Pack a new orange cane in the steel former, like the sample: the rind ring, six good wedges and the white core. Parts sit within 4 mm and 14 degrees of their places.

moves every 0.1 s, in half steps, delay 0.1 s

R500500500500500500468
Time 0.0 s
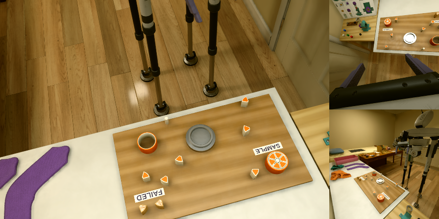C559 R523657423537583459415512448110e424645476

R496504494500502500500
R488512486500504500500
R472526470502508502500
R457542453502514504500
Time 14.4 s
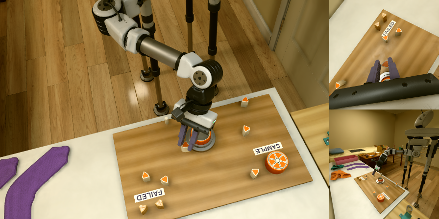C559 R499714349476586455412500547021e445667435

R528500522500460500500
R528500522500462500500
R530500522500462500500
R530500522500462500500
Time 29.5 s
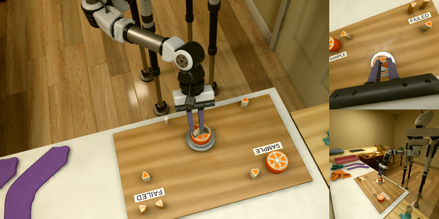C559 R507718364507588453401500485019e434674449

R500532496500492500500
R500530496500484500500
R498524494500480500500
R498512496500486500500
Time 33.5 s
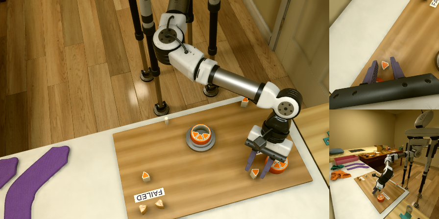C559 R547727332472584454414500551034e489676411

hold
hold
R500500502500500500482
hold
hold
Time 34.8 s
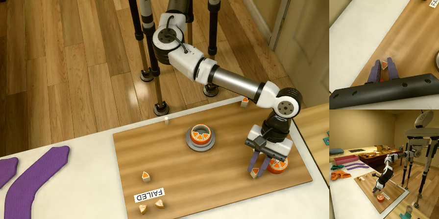C559 R547726333472584454414500551019e489676411

R482440516500486500500
R470464528500476500500
R455486541502468500500
R449496549502462500500
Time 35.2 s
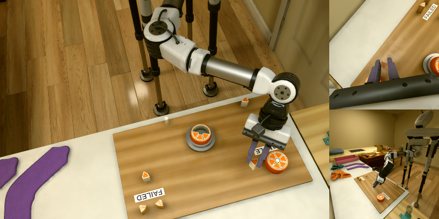C559 R543715336476584451410500544019e481670413

R445500555502458500500
R445500555500458500500
R445500555500458500500
R445502555502458500500
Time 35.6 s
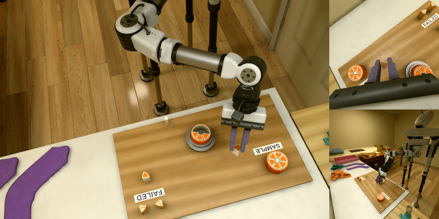C559 R533714346490584447401500517019e460671422

R445502557502458500500
R445500557502458498500
R449500553500462498500
R453502547500466500500
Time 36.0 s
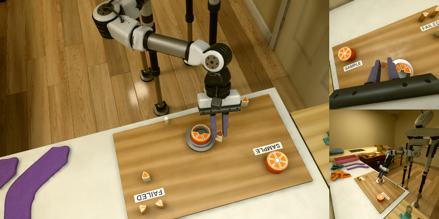C559 R522714358506584447401500487019e442673438

R468510534502474500500
R480514520502484500500
R492512508
R498506504
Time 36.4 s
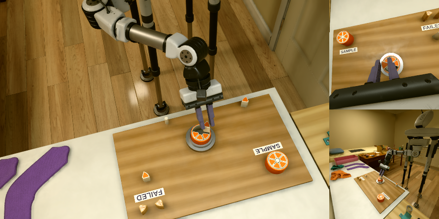C559 R514715365517584449405500469019e434675450

hold
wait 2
R500504500500500500496
R500508500500498500509
R500514500
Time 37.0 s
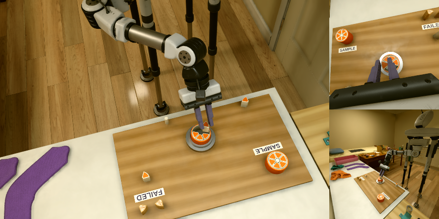C559 R514716365517584449405500468019e433676450

R500518500500500500500
R500526500500504500500
R500530498500510500500
R502530496500516500500
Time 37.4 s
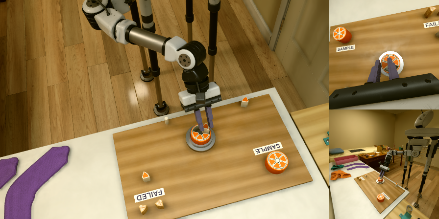C559 R514720365517584449405500469019e433678451

R504522496500520500500
R504512496500514500500
hold
R500502500
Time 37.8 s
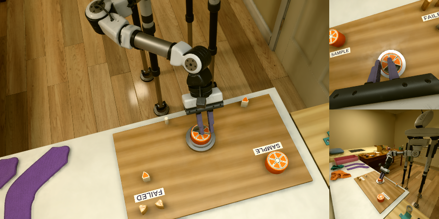C559 R515724365511585448402500479019e435680448

hold
hold
R500498500500500500512
hold
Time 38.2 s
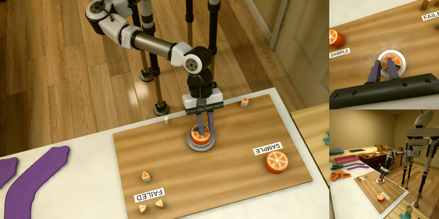C559 R515725365511585448402500480019e435680448

hold
hold
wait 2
R502496502
R506486504
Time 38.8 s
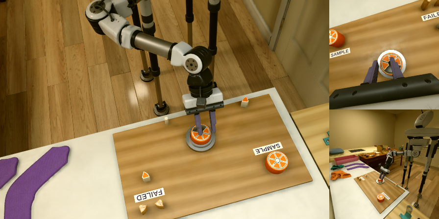C559 R515724365511585448402500480031e435680448

R520482516502498500503
R540488533504498502500
R561496549506496502500
R577500563508494502500
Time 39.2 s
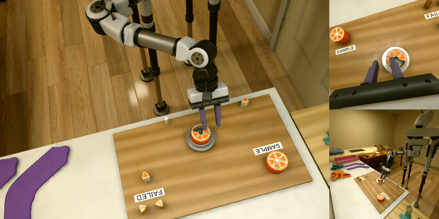C559 R520722369511585449402500479031e436679447

R587502571508494502500
R589504575508494502500
R587504571510494502500
R581506567510494502500
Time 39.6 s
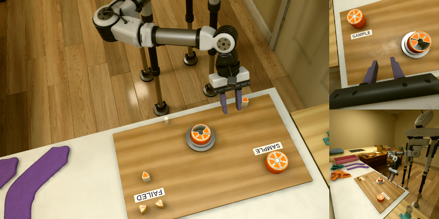C559 R537722384512588454403500475034e443678438

R563510553
R540516535504498500500
R518514516
R508508506
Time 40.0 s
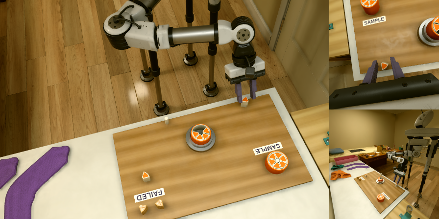C559 R548725393512590458404500472034e452679430

hold
hold
hold
R498508500
R498516500
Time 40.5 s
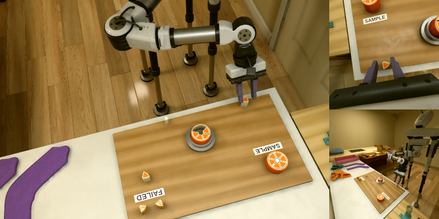C559 R549725394512590459404500472034e452679429

R498520500
R498518500
R498512500
hold
